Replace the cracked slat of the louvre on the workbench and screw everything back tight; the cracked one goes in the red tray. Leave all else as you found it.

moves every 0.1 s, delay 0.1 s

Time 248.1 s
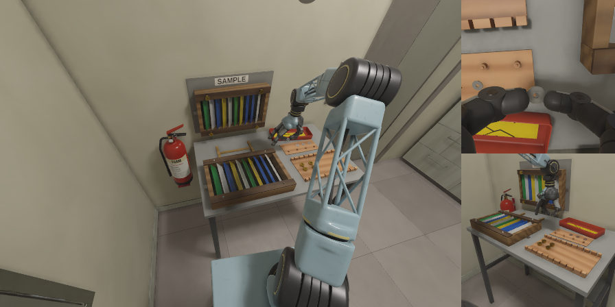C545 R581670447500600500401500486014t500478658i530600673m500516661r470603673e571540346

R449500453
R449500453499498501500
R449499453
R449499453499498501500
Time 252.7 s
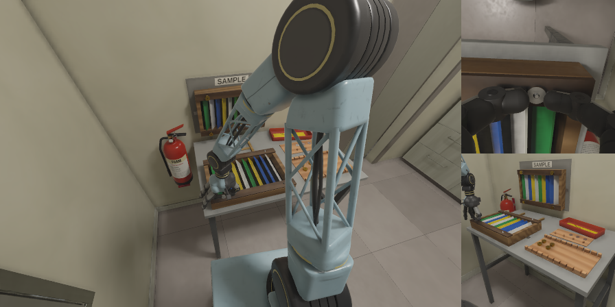C545 R487683359500600500403500476014t500478658i530600673m500516661r470603673e528515314

hold
R500501500
hold
hold
R500501500t500502499m500497498
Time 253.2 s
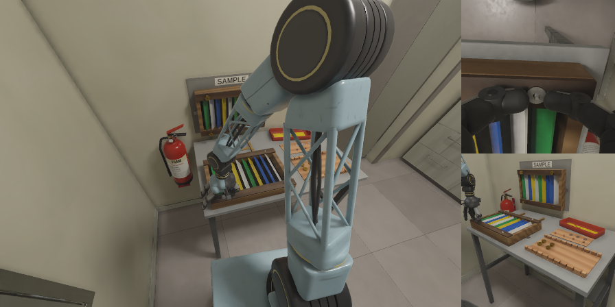C545 R487684359500600500403500476014t500478658i530600673m500516661r470603673e528516315

Rt500500501m500499500
Rt500499500m500501500
hold
Rt500498500m500502500
Rt500497500
R500499500t500493500i500502499m500507500r500501499
R500497500t500490500i500512493m500512500r500511493
R500492500t500492500i500518489m500510500r500514491
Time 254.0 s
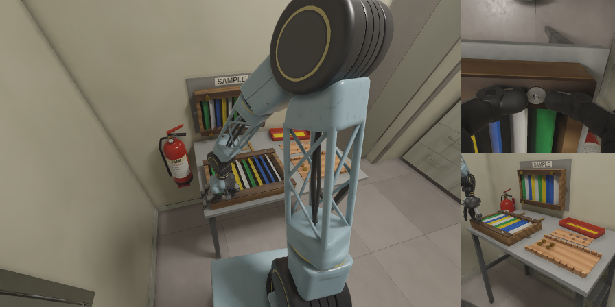C545 R487684359500600500403500476022t500475658i530601673m500520660r470604672e528516314

R500487500t500498500i500518488m500504500r500514490
R500481500t500502500i500514490r500509493
R502478501r500508493
R507477506i500505496r500509492
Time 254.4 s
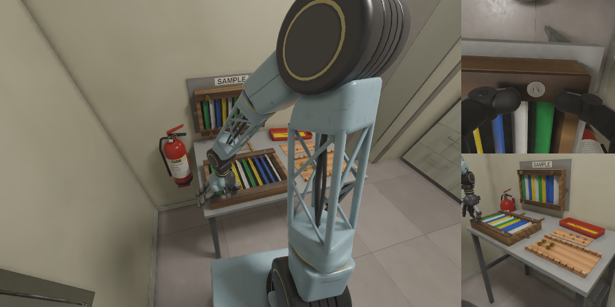C545 R487677359500600500403500476032t500471658i530622659m500526660r470618663e531513308

R514479512r500505496
R524484521r500505496
R533490529500501500500i500501499
R542495538r500502498
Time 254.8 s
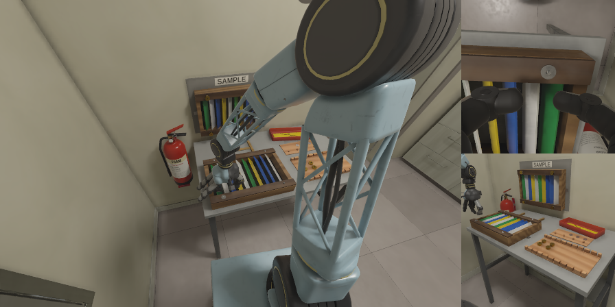C545 R494670364500600500403500476031t500472658i530624658m500526660r470623658e536511305

R549498543500502499500
R552500546500502499500r500502498
R552501546
R552500547501502500500
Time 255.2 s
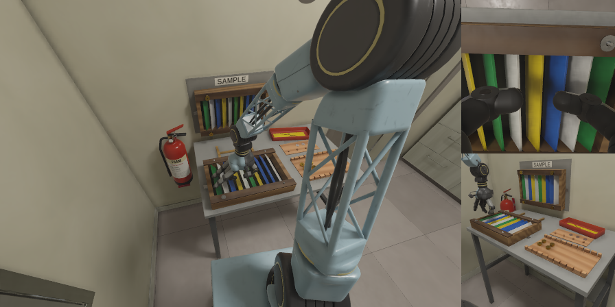C545 R516670384500600499402499479031t500472658i530624657m500526660r470623659e543514312

R552500547r500503497
R552500546501502499500
R553500546
R552500546500502499500
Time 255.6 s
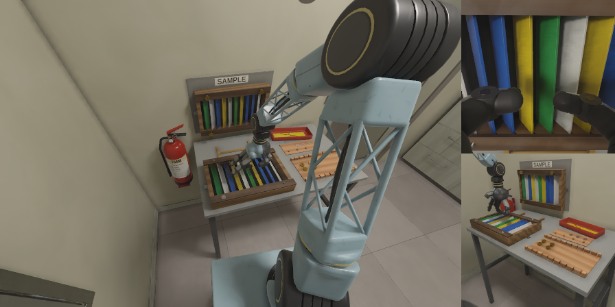C545 R534670400499600500402499481031t500472658i530624657m500526660r470622659e552519321

R552500546
R552501546501502500500
R552500546e519519525
R552500546501502499500e519521526
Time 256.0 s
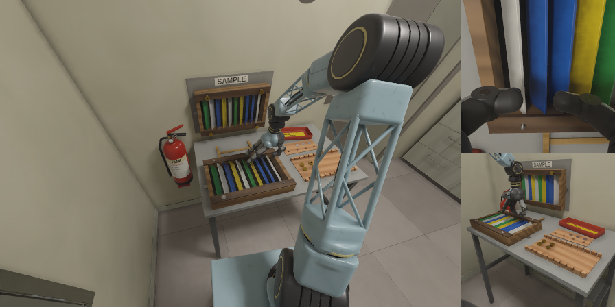C545 R558670420499600499401499483031t500472658i530624657m500526660r470622659e562526332

R551500547e521523527
R552500547501502499500e523526527
R553500546
R552500546501502500500
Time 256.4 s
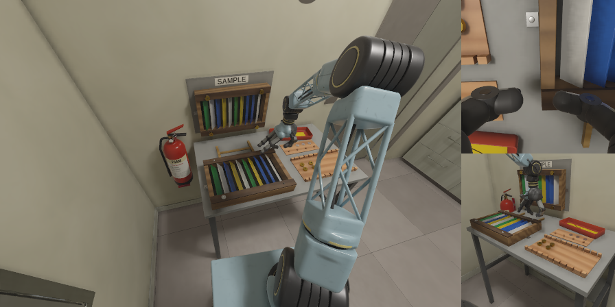C545 R576670436500600499401500485031t500472658i530624657m500526660r470622659e571537343

R551500546
R551501546501502499500
R550502544
R544507540501501499500
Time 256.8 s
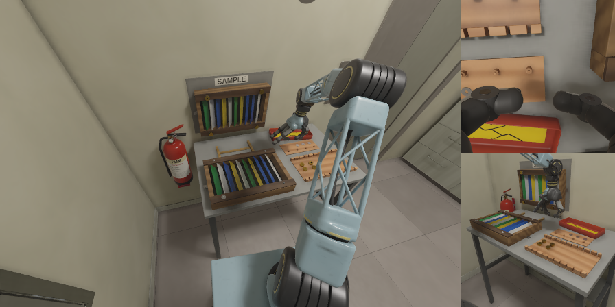C545 R597670454500600499401499487031t500472658i530624657m500526660r470622659e580552354

R537512533
R527520524501501499500
R518525517
R511532511
